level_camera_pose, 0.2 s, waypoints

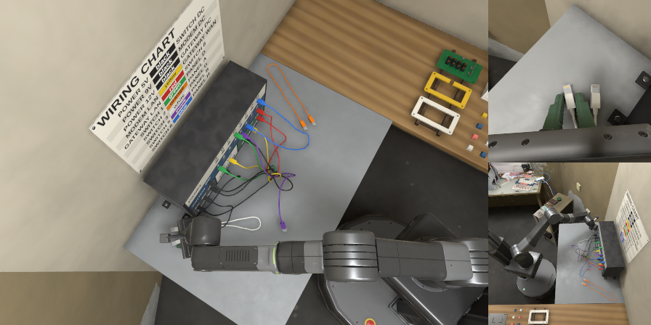R -212 1099 88, -47 88 -4, -21 -7 97, 17. Base. Camera 1878, -1 95 30, 100 1 0
R447775272453588496479493597017 B500500500

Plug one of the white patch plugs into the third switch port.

R447775272453588496479493597000
